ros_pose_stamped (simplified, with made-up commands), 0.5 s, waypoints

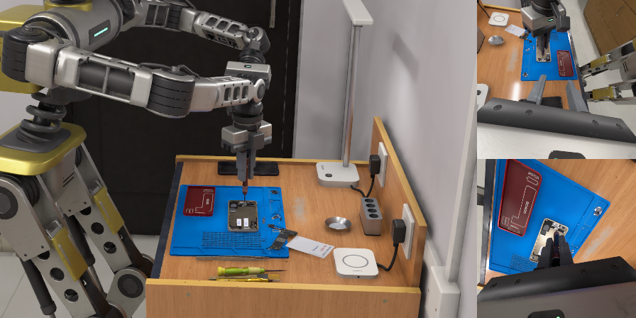R 440 46 84, 0 0 -100, 63 78 0, 11. L 380 235 184, 0 -80 -60, -100 0 0, 40. Base. Camera 797 -1607 825, -20 90 -38, 97 23 3
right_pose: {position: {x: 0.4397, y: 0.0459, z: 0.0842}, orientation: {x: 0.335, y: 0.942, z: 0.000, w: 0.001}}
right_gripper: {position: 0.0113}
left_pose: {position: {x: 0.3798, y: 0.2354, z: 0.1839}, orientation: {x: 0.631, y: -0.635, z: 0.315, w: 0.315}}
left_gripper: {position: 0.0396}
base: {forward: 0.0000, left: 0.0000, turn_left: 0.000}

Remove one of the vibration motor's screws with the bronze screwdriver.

right_pose: {position: {x: 0.4398, y: 0.0451, z: 0.0840}, orientation: {x: 0.781, y: 0.624, z: 0.001, w: 0.000}}
right_gripper: {position: 0.0000}
left_pose: {position: {x: 0.3798, y: 0.2352, z: 0.1838}, orientation: {x: 0.631, y: -0.635, z: 0.315, w: 0.316}}
